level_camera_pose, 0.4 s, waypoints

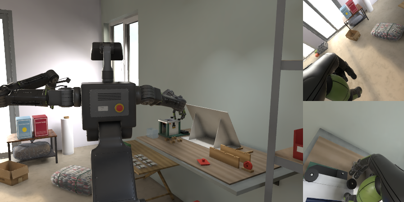R 219 421 2027, -2 100 1, 96 1 27, 40, tips 15 19 124, 23 74 126, 6 73 125, -10 40 66, -21 39 59. L -635 263 1612, -1 100 0, 57 0 -82, 9, tips 15 -29 124, 15 -64 125, 7 -44 74, -10 -40 66, -22 -39 60. Base. Camera 571, 0 14 99, 100 0 0
R555605757498600501596501527040t500500500i500500500m500500500r500500500l500500500 L341566653499600500557500418009t500500500i500500500m500500500r500500500l500500500 B500500500

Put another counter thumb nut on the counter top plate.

R555599756499600500596501527038t500501500i500499500 L341566653499600500557501418009l500499499
